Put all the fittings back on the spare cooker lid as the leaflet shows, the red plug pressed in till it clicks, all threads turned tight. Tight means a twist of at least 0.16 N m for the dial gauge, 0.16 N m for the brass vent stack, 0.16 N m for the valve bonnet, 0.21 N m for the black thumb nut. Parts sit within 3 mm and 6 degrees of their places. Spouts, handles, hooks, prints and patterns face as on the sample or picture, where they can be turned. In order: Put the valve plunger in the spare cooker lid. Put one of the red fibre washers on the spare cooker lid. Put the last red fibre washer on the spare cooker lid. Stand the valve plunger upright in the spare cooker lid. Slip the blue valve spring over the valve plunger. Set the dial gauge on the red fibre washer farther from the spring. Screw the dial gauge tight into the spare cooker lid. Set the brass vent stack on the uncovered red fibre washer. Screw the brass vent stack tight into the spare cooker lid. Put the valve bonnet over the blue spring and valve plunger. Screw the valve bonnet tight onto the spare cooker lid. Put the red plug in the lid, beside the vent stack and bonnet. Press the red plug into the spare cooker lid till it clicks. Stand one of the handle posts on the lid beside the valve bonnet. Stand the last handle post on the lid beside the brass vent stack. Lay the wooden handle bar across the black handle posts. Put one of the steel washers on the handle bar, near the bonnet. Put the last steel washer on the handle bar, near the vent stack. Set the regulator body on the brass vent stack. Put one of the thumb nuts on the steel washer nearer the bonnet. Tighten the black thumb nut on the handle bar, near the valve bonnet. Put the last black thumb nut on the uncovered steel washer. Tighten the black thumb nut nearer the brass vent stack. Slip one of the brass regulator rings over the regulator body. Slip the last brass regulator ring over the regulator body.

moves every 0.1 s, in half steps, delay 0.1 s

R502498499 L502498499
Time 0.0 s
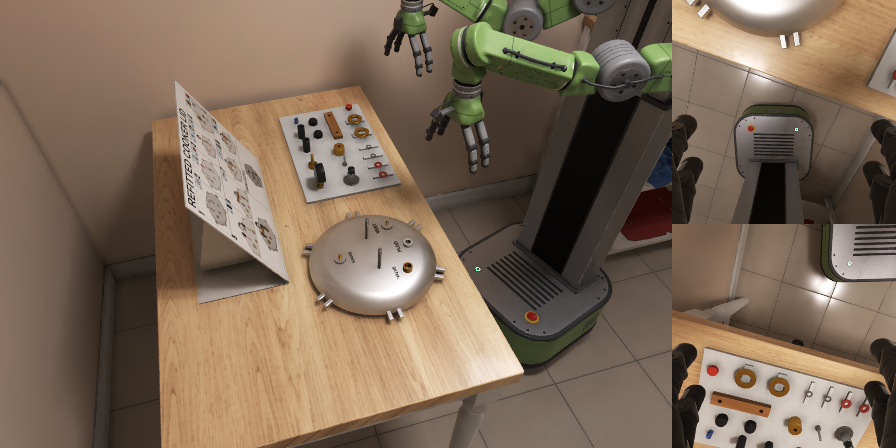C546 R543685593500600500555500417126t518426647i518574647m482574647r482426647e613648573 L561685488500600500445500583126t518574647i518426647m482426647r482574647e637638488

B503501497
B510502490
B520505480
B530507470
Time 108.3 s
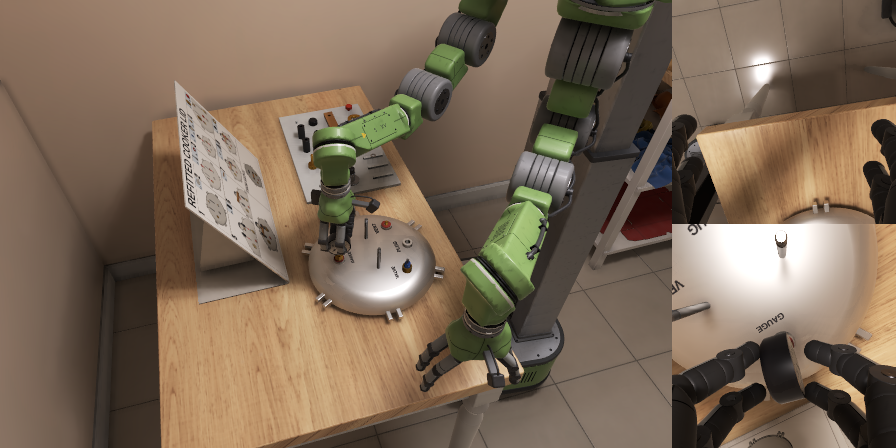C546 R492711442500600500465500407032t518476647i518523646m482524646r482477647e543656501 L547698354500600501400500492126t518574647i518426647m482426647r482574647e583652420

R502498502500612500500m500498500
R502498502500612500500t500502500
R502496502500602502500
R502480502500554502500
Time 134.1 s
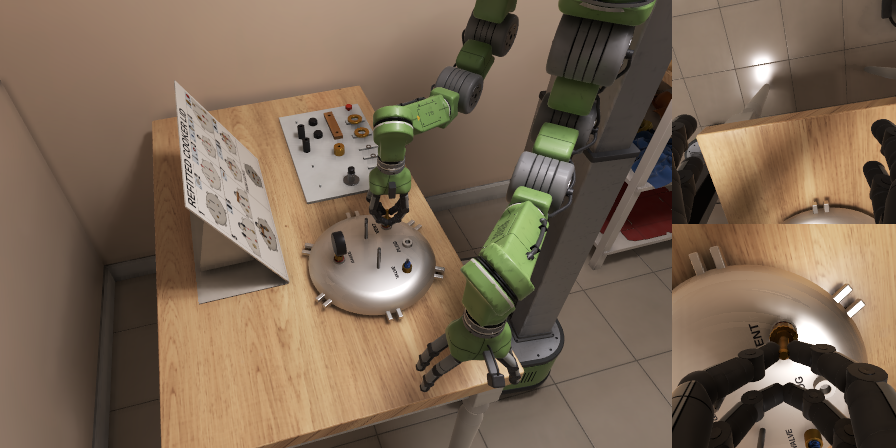C546 R521715464500600500598500482003t518491646i518509646m482504646r482494645e566670525 L547698354500600501400500492126t518574647i518426647m482426647r482574647e583652420

R488498512500616500500
R490498514500614500500
R493498517500614500500
R495498519500614500500
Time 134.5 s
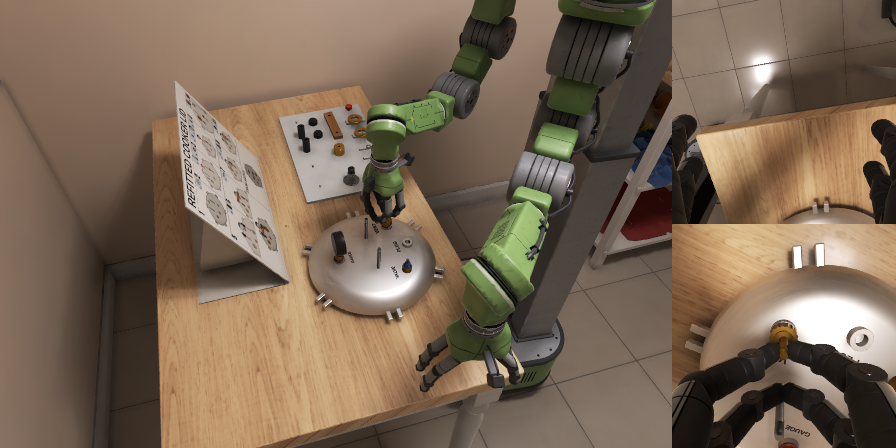C546 R518715467500600500549500413003t518491646i518509646m482504646r482494645e565674525 L547698354500600501400500492126t518574647i518426647m482426647r482574647e583652420

R499498518500616500500
R503498520500616500500
R507498519500614500500
R511498516500614500500
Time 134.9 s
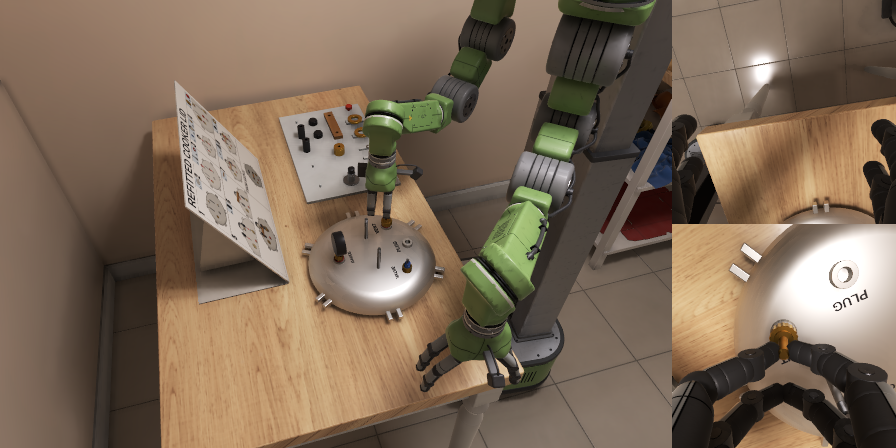C546 R517715470500600500465500406003t518491646i518510647m482504646r482494645e565677527 L547698354500600501400500492126t518574647i518426647m482426647r482574647e583652420

R513498514500614500500
R516498511500614500500
R516498509500606500500
R511498506500568500500
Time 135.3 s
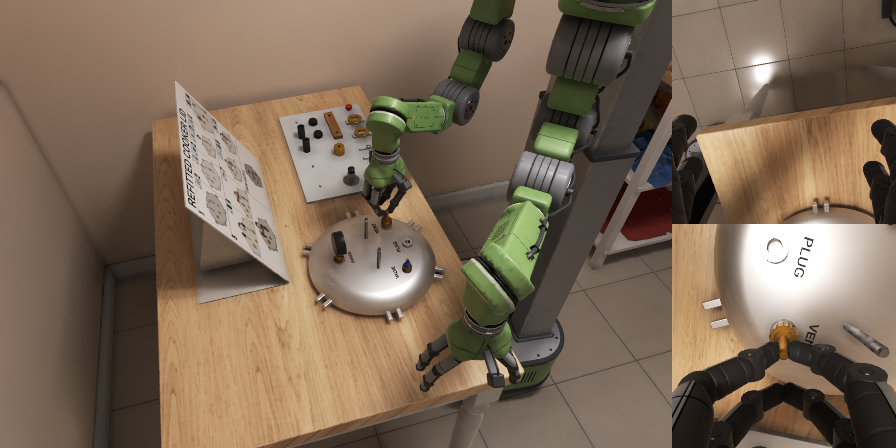C546 R520715473500600500406500465003t518491646i518510647m482504646r482494645e567680528 L547698354500600501400500492126t518574647i518426647m482426647r482574647e583652420

hold
hold
hold
R500498502498496500500t500511495i499484493m500486493r500514493
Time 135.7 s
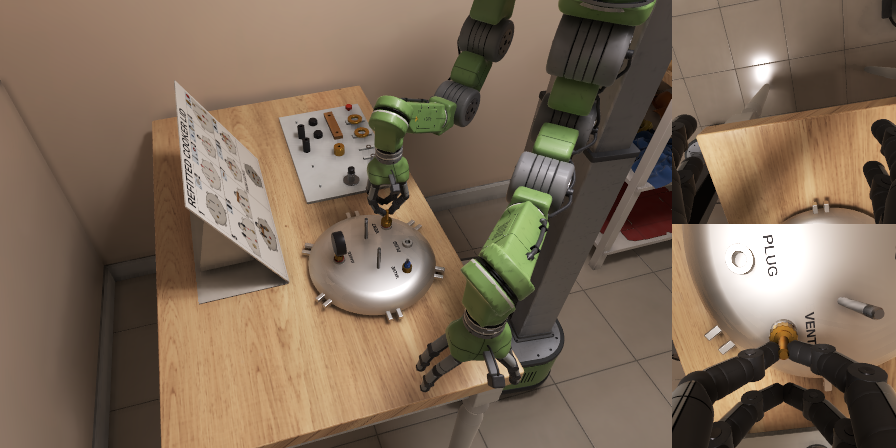C546 R521715473500600500401500484003t518491646i518509647m482504646r482494645e567681528 L547698354500600501400500492126t518574647i518426647m482426647r482574647e583652420

R500498502498492500500t499500500i500499500m500499500r500501500
R498496502500484500500t500499500i500501500m500501500r500499500
R496498501500470500500t500499500i500501500m500501500r500499500
R493500497500436500500t500498499i500501499m500502499r500499499
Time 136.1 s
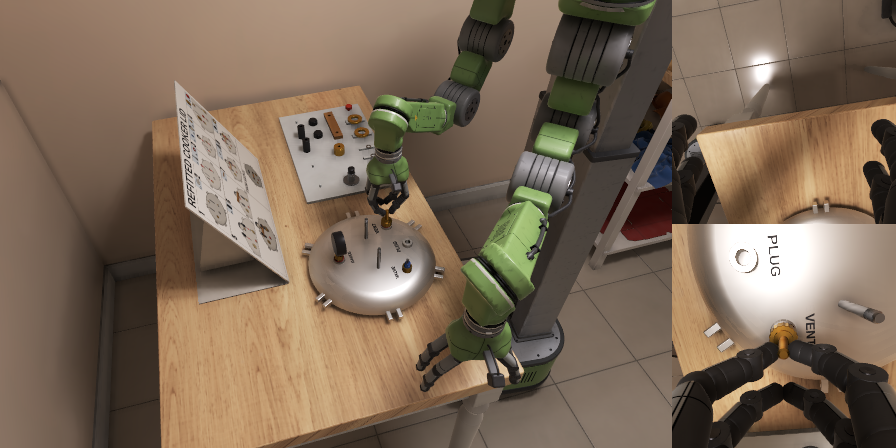C546 R520715473500600500403500475007t518489647i518511647m482506647r482492646e567680528 L547698354500600501400500492126t518574647i518426647m482426647r482574647e583652420

R489500494500406500500t500498499i500502499m500502499r500498499
R488500492500392500500t500494499i500506499m500509500r500493500
R490498490500388500500m500509501
R494498487500388500500t501497501i500503500r500494501
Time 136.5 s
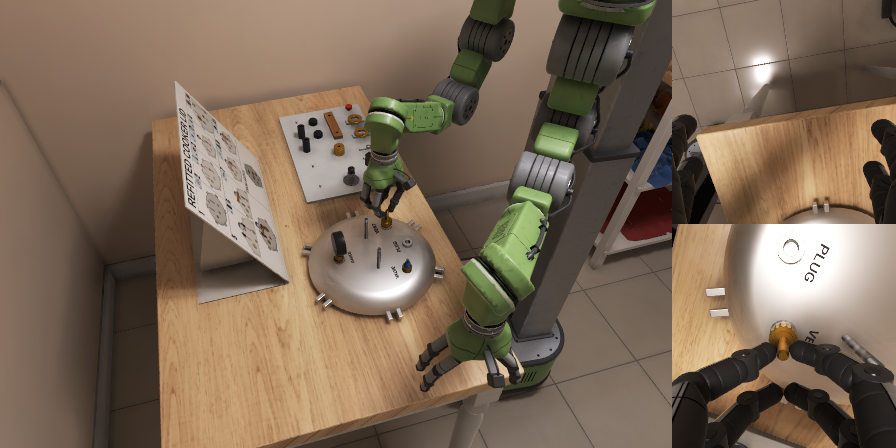C546 R518715471500600500443500418014t518485646i518515646m482511646r482488646e565678527 L547698354500600501400500492126t518574647i518426647m482426647r482574647e583652420

R498498486500388500500
R502498486500388500500m500502500
R505498485500388500500
R510500486498388500500
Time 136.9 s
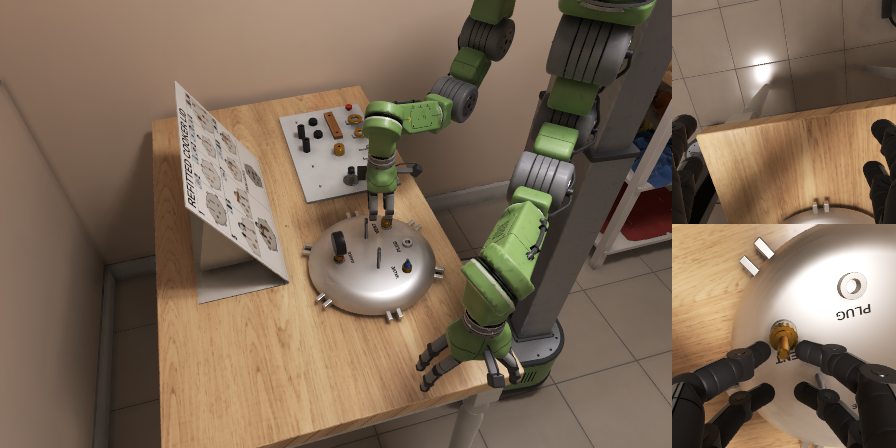C546 R517715468500600500513500401018t519483647i518517646m482516647r482484646e564675525 L547698354500600501400500492126t518574647i518426647m482426647r482574647e583652420

R512500490498388500500
R513498492500388500500
R515498493500388500500
R518498497500390500500
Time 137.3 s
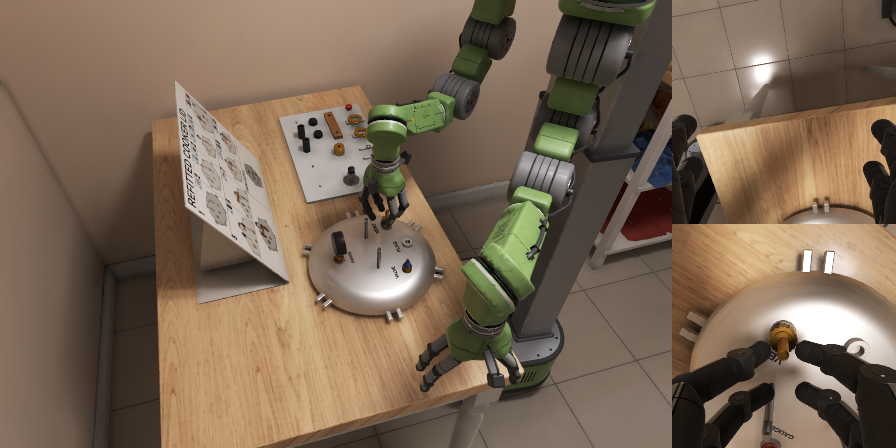C546 R519715465500600500583500444018t519483647i518517646m482516647r482484646e565672524 L547698354500600501400500492126t518574647i518426647m482426647r482574647e583652420

R518498499498388500500
R519498503498388500500
R517500507500388502500
R516500511500388502500
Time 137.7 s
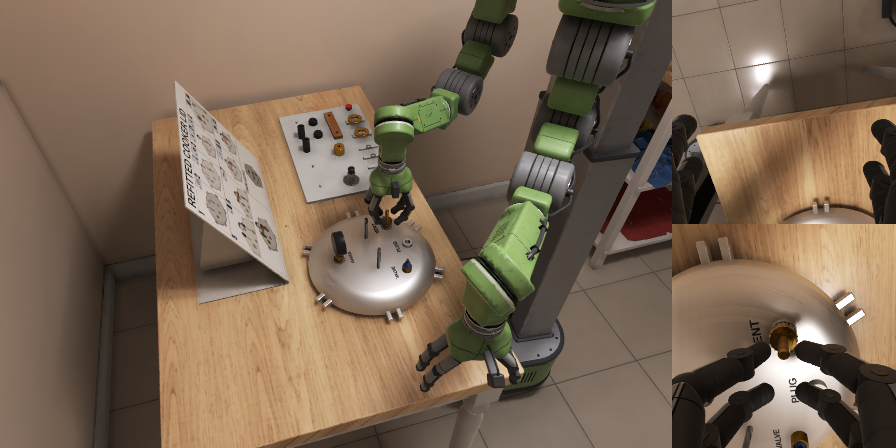C546 R523715465500600500594500535018t519483647i518517646m482516647r482484646e568669526 L547698354500600501400500492126t518574647i518426647m482426647r482574647e583652420

R515498514500388500500
R513498516500388500500
R509498517500388500500
R505500519500388500500
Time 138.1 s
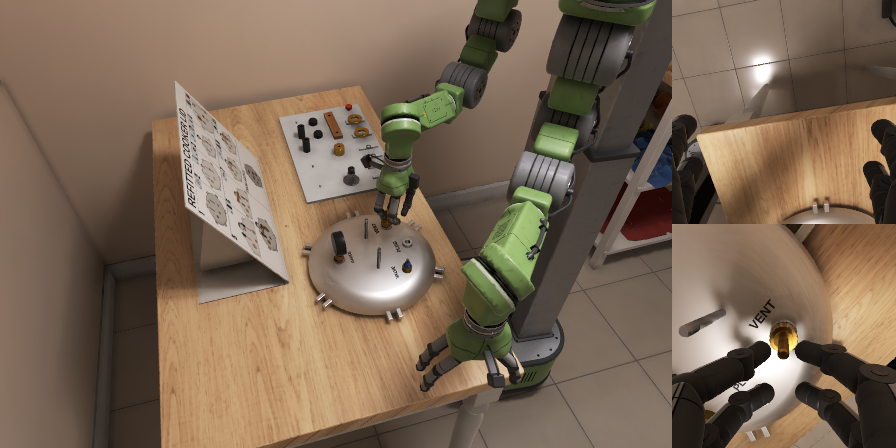C546 R526715467500600500535500594018t519483647i518517646m482516647r482484646e570667530 L547698354500600501400500492126t518574647i518426647m482426647r482574647e583652420

R502500520500390500500
R497498519500388500500
R495498517500388500500
R491500516500388500500
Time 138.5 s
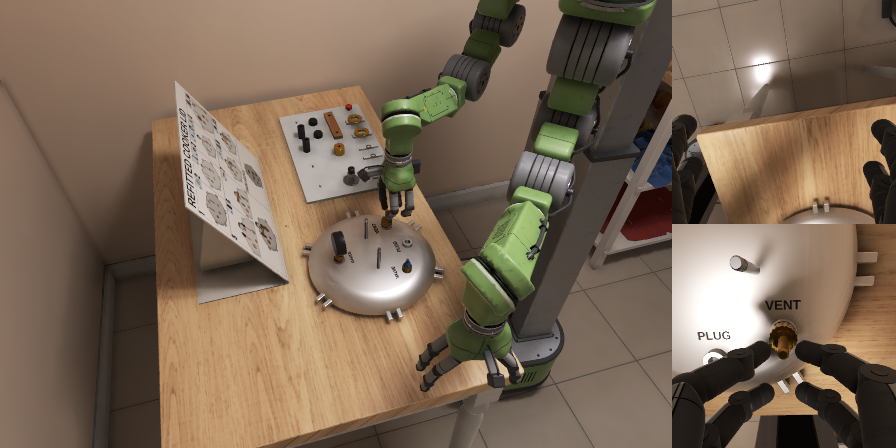C546 R526715471500600500453500588018t519483647i518517646m482516647r482484646e572663532 L547698354500600501400500492126t518574647i518426647m482426647r482574647e583652420

R490500514500396500500
R493498507500436500500
R499498504500476500500
R500498502
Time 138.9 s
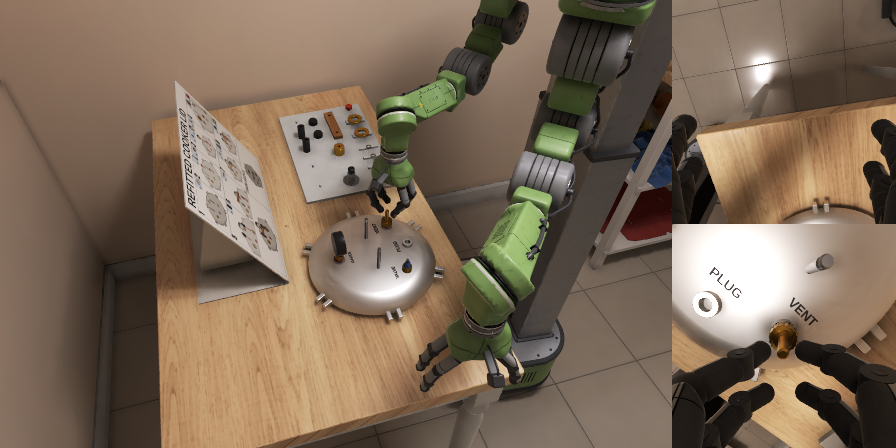C546 R524715473500600500411500546018t519483647i518517646m482516647r482484646e572661533 L547698354500600501400500492126t518574647i518426647m482426647r482574647e583652420

hold
Rt500504499i500498500m500497500r500502500
Rt500506499i500496500m500495500r500504500
Rt500506500m500495500
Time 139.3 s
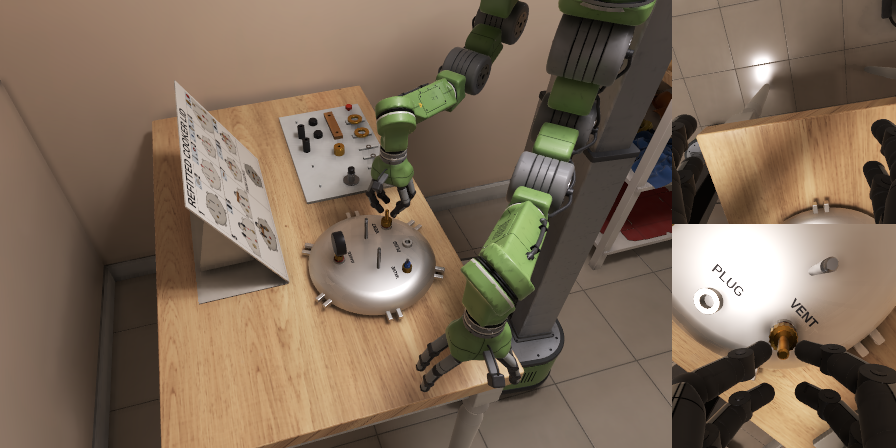C546 R524715473500600500411500546013t519486646i518515646m482514647r482485646e572661533 L547698354500600501400500492126t518574647i518426647m482426647r482574647e583652420

Rt500504500i500496500m500495500r500504500
Ri500496500m500495500r500504500
Rt500499500i500496500m500495500r500504500
Ri500501500m500495500r500505500
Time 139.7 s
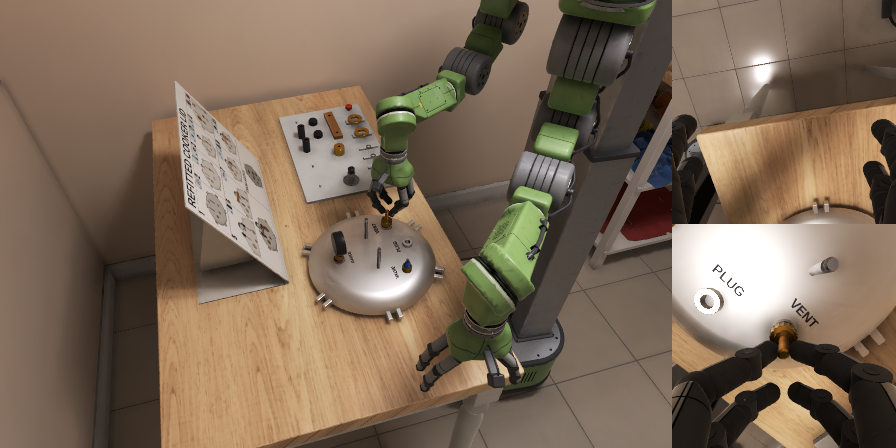C546 R524715473500600500411500546007t519489647i518512647m482509647r482490646e572661533 L547698354500600501400500492126t518574647i518426647m482426647r482574647e583652420

Ri500501500m500495500r500505500
Rr500505500
Rt500508497i500489496m500490495r500509496
R502498502500508500500t500516493i500478490m500479488r500520489
R508498497500550500500t500521489i500470484m500471481r500528482
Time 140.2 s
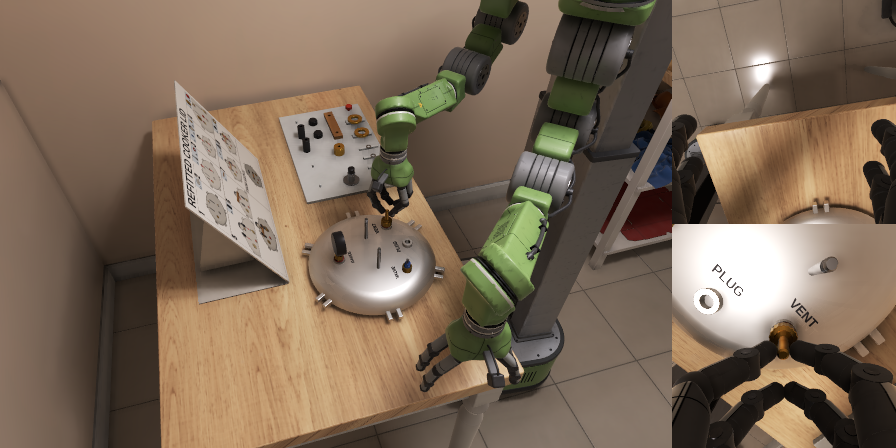C546 R524715473500600500412500547005t519489646i518510646m482505647r482494647e571661533 L547698354500600501400500492126t518574647i518426647m482426647r482574647e583652420

R513498492500592502500r500527483
R512498488500612502500
R510498486498616500500m500473483
R505498485498616500500
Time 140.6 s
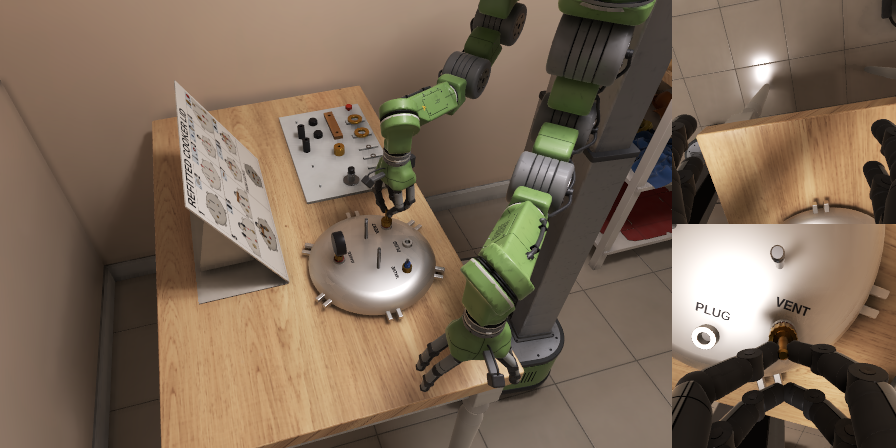C546 R526716471500600500460500592003t518491646i518509646m482504646r482495646e571665531 L547698354500600501400500492126t518574647i518426647m482426647r482574647e583652420

R501498484500616500500
R497498484500616500500
R494498487498616500500
R492498487498616500500
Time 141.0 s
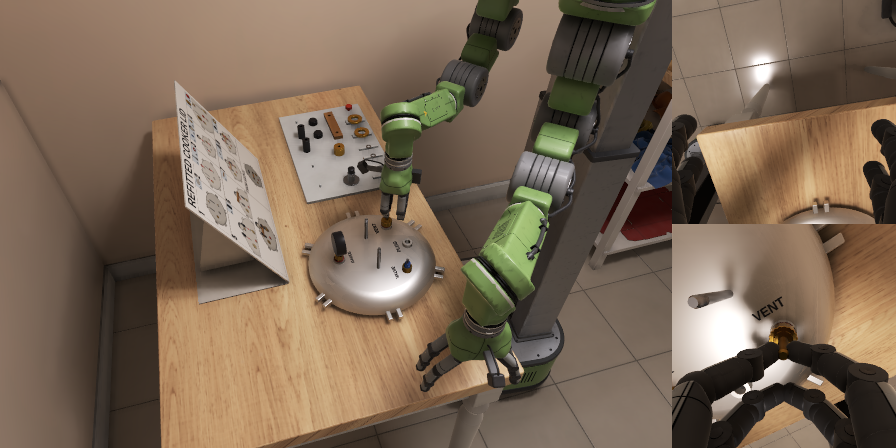C546 R526716467500600500545500589003t518491646i518509646m482504646r482495646e569668528 L547698354500600501400500492126t518574647i518426647m482426647r482574647e583652420

R488498490500616500500
R487498494500616500500
R485498497500616500500
R484498501500616500500
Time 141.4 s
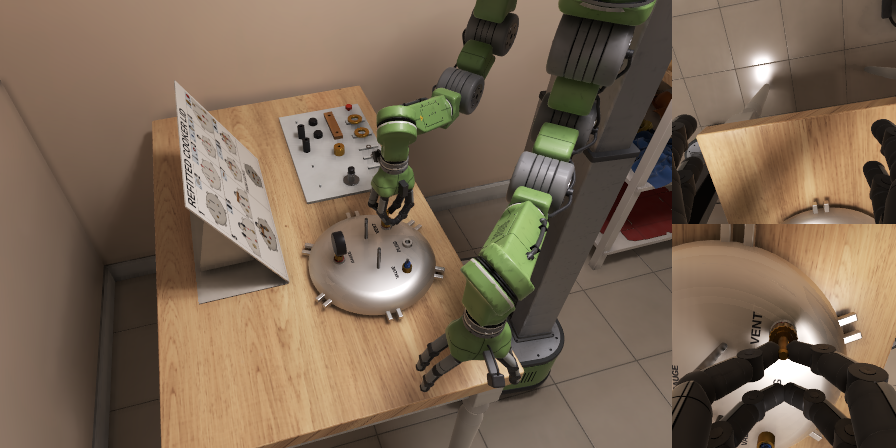C546 R523716464500600500597500522003t518491646i518509646m482504646r482495646e567671525 L547698354500600501400500492126t518574647i518426647m482426647r482574647e583652420

R485498505500616500500
R485498509500614500500
R486498513500614500500
R489498516500616500500
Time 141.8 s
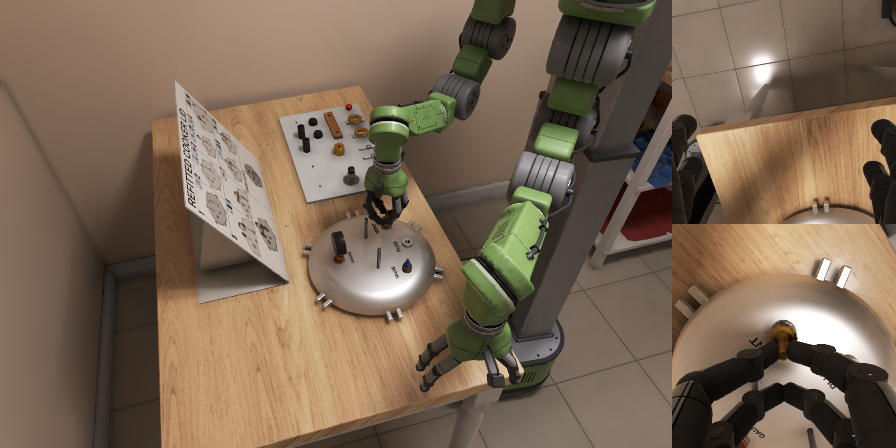C546 R519716465500600500580500440003t518491646i518509646m482504646r482495646e565674524 L547698354500600501400500492126t518574647i518426647m482426647r482574647e583652420

R493498517500616500500
R497498519500616500500
R500498520500616500500
R503498520500616500500
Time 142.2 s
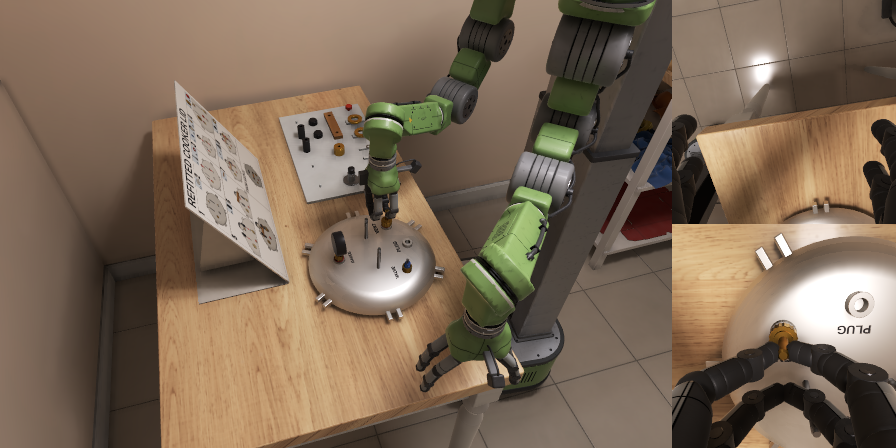C546 R517716469500600499505499400003t518491646i518509646m482504646r482495646e565677526 L547698354500600501400500492126t518574647i518426647m482426647r482574647e583652420

R507498519500616500500
R511498516500614500500
R515498514500616500500
R516498511500616498500
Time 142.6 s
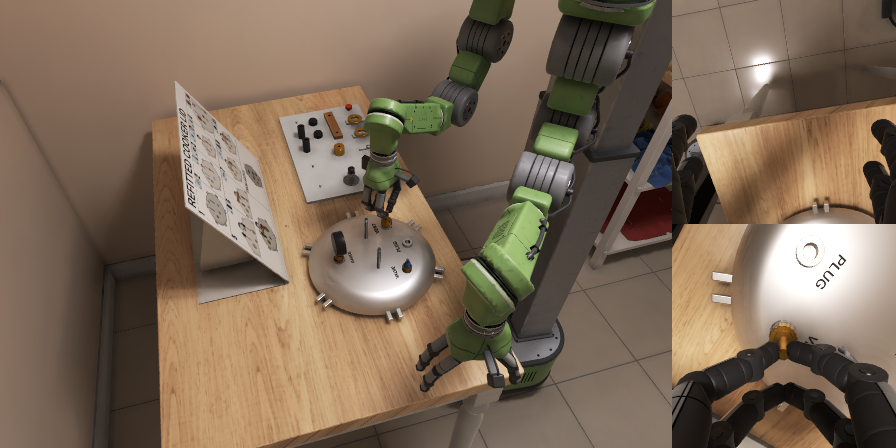C546 R519716472499600500426499432003t518491646i518509646m482504646r482495646e566681528 L547698354500600501400500492126t518574647i518426647m482426647r482574647e583652420

R518498509500606498500
R511498506500566500500
R505498503500524500500
R502498502
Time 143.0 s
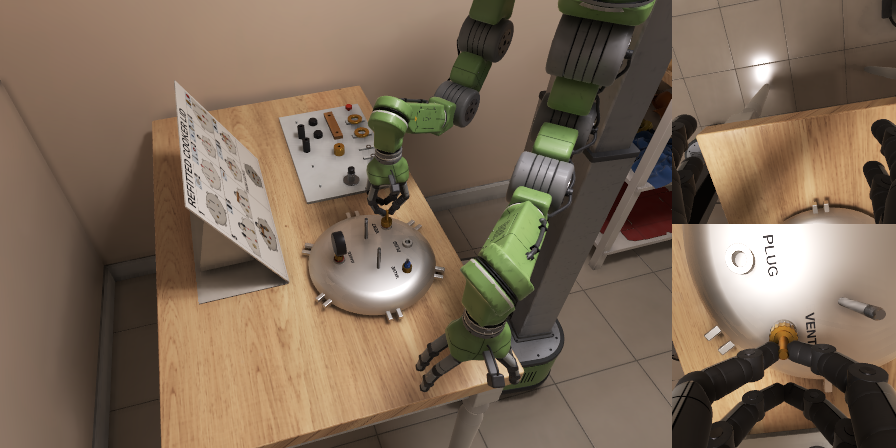C546 R521716473500600500401500488003t518491646i518509646m482504646r482495646e567681529 L547698354500600501400500492126t518574647i518426647m482426647r482574647e583652420

Ri499472484
Rt500514493i499478489m500479488r500520489
R500498502500496500500t500505498i500492497m500492497r500507497
R500496502500490500500t500499500i500501500m500501500r500499500
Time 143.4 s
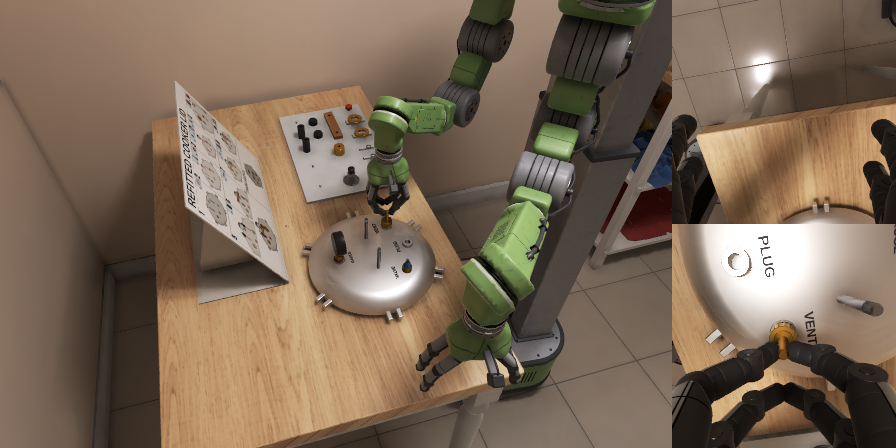C546 R521716473500600500401500488003t518490646i518509646m482505646r482494646e567681529 L547698354500600501400500492126t518574647i518426647m482426647r482574647e583652420

R500494502500482500500t500499500m500501500r500499500
R498494500500470500500t500499500i500502500m500502500r500499500
R492492499500438500500t500498499i500501499m500502499r500498499
R489490496498406500500t500494500i500505500m500507500r500493500
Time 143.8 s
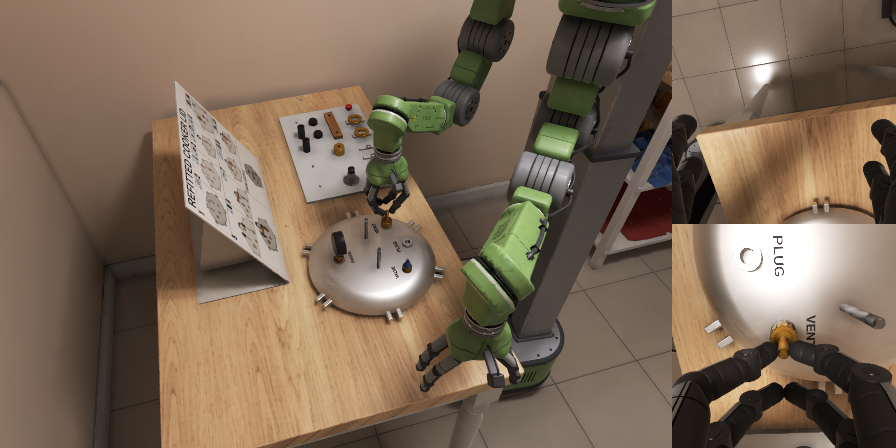C546 R520715473500600500408500461009t518488646i518512647m482507647r482492646e566679528 L547698354500600501400500492126t518574647i518426647m482426647r482574647e583652420

R488488492498392500500t500489500i500511500m500514500r500487500
R490490490500390500500t500488501i500512501m500516501r500485501
R494494489500390500500t500493500i500509500m500512500
R496498487500390502500m500507500
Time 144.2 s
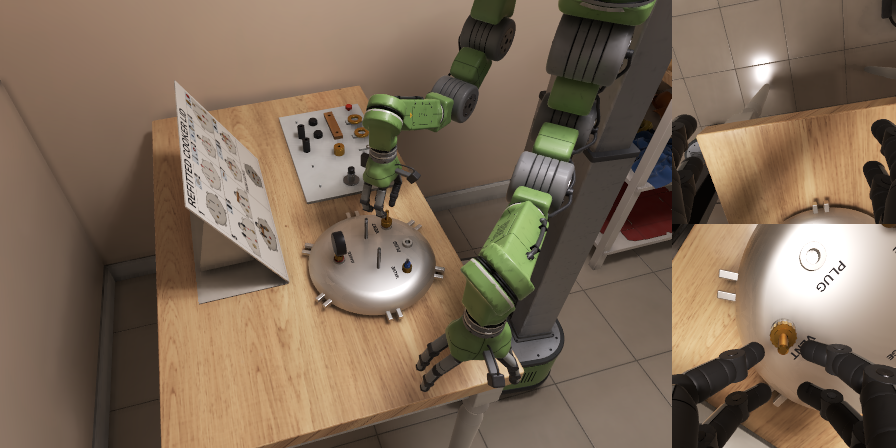C546 R518713470500600500466500406032t518476647i518523647m482522647r482478647e565675526 L547698354500600501400500492126t518574647i518426647m482426647r482574647e583652420

R500498486500390502500r500497500
R503498485500390500500t500499500
R508498486500390500500
R510500488500390500500
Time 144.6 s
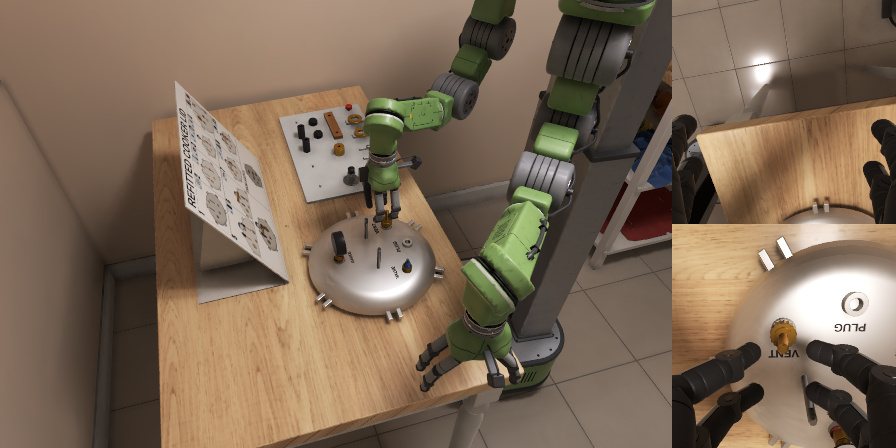C546 R518713467500600500547500412034t518475646i518525647m482525647r482475647e564672524 L547698354500600501400500492126t518574647i518426647m482426647r482574647e583652420

R513500492500390500500
R515498493498390500500
R517498495498390500500
R518498497500390500500
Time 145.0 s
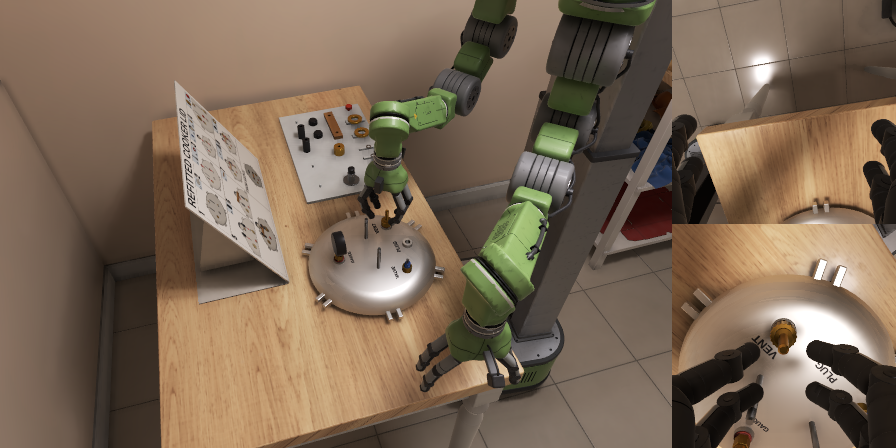C546 R521713465500600500597500476034t518475646i518525647m482525647r482475647e566669525 L547698354500600501400500492126t518574647i518426647m482426647r482574647e583652420

R517500503500390500500
R517498507500390500500
R518498509500390500500
R516498511500390500500
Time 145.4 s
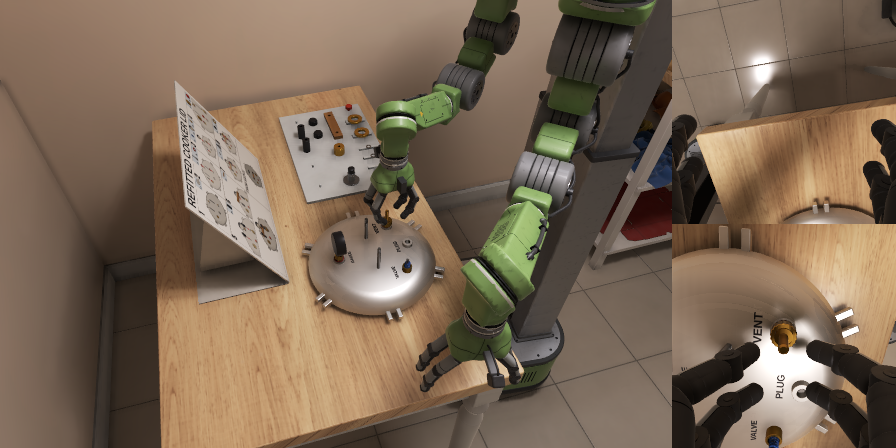C546 R524713465500600500583500555034t518475646i518525647m482525647r482475647e568667527 L547698354500600501400500492126t518574647i518426647m482426647r482574647e583652420

R513500514500390500500
R509500517500390500500
R505500517500390500500
R503498518500390500500
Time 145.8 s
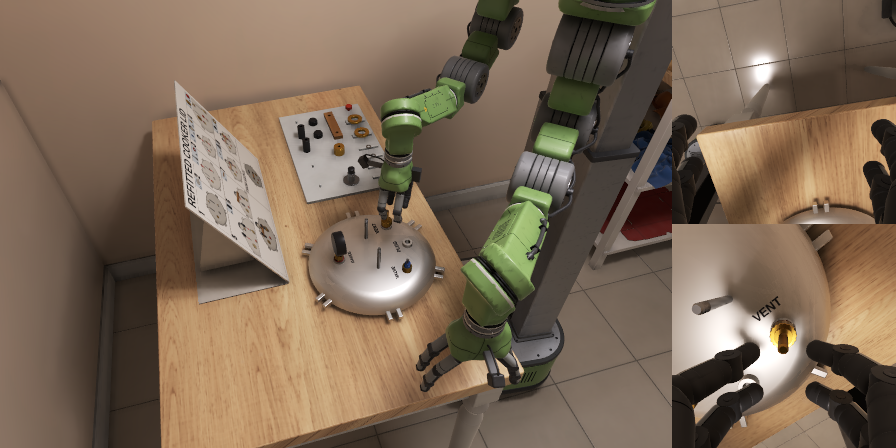C546 R526713468500600500515500599034t518475646i518525647m482525647r482475647e570664530 L547698354500600501400500492126t518574647i518426647m482426647r482574647e583652420

R502498520500390500500
R497498519498390500500
R493500516498390500500
R492504514500398500500
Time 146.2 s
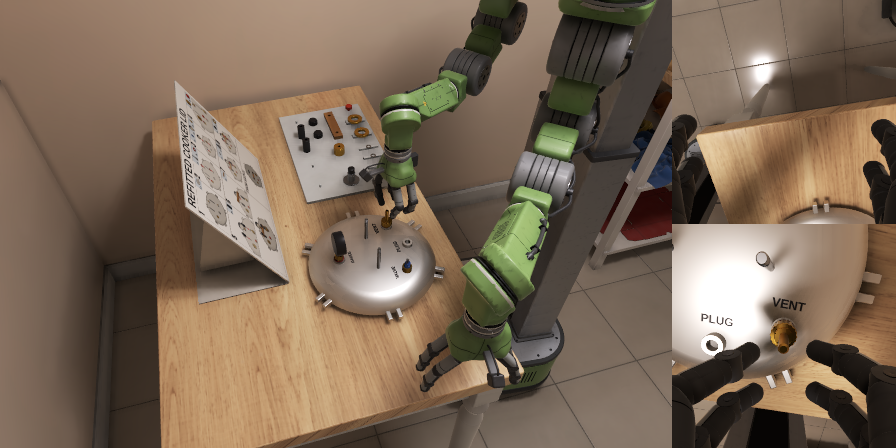C546 R525713472500600499437501578034t518475646i518525647m482525647r482475647e572660533 L547698354500600501400500492126t518574647i518426647m482426647r482574647e583652420

R495526509500436500500e501496504
R499548504500476500500e500508502
R501550504
R500536502
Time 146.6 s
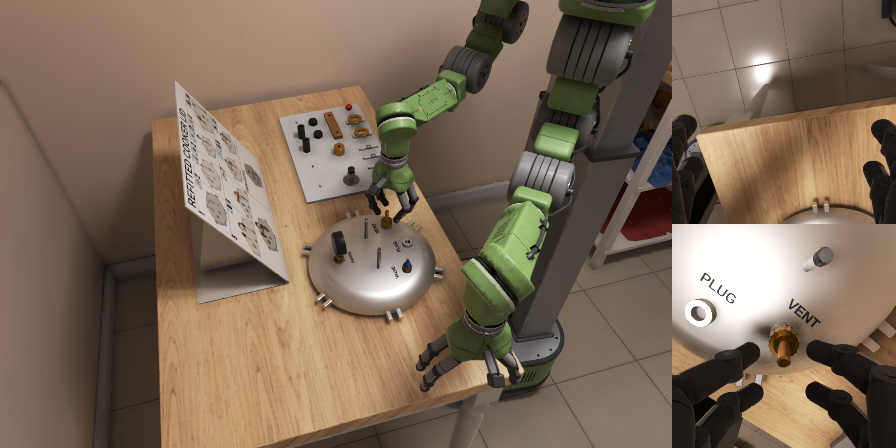C546 R524721473501600500417500556034t518475646i518525647m482525647r482475647e572661533 L547698354500600501400500492126t518574647i518426647m482426647r482574647e583653420

R500518502
R502506502
hold
hold
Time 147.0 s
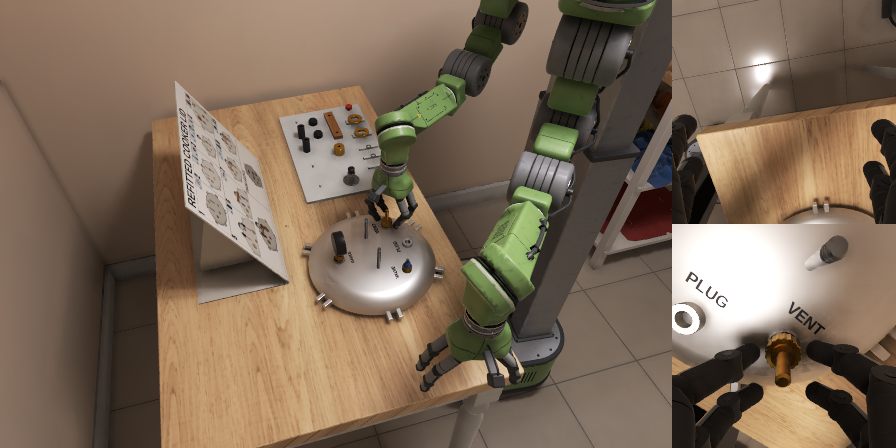C546 R524724473500600500417500556034t518475646i518525647m482525647r482475647e572662533 L547698354500600501400500492126t518574647i518426647m482426647r482574647e583652420

Rt500502500i500497500m500497500r500503500
Rt500508500i500492500m500491500r500509500
Rt500504500i500498500m500498500r500502500
Rt500508498i500487496m500487496r500513496
Rt500519492i500472487m500473487r500528487
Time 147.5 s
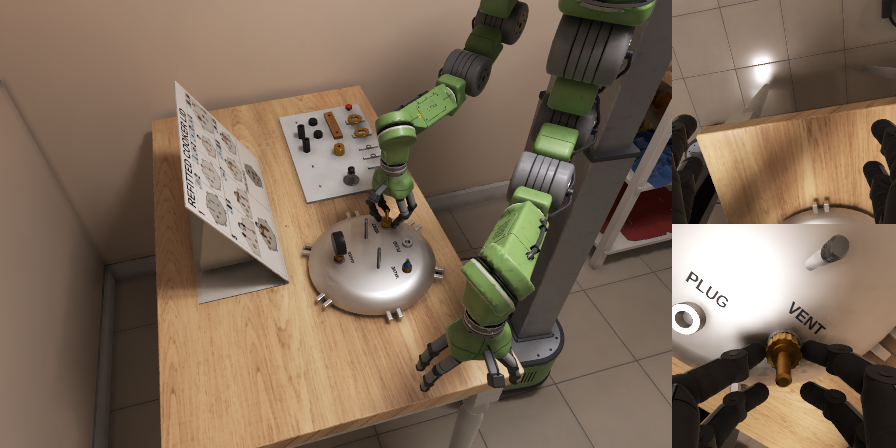C546 R524724472500600500417500556025t518480646i518521647m482520647r482480647e572662533 L547698354500600501400500492126t518574647i518426647m482426647r482574647e583652420

Rt500528486i500459477m500460477r500540477
R502498502500506500500t500529485i500459476m500468480r500532480
R506496497500540502500t500529485i500459476m500473483
R509496492500574502500r500527483
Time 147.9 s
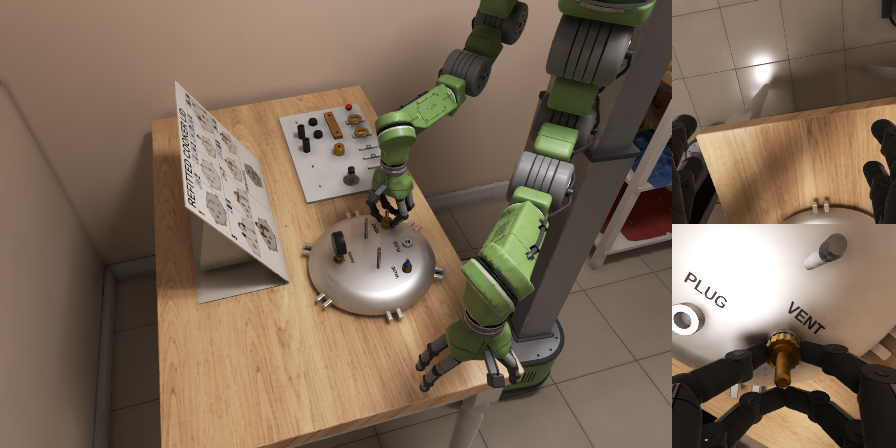C546 R524724472500600500421500561018t518483645i518517645m482505640r482495641e572663533 L547698354500600501400500492126t518574647i518426647m482426647r482574647e583652420

R510496490498590500500
R508496490498594500500i500459475
R504498489500594500500
R504498487500594500500
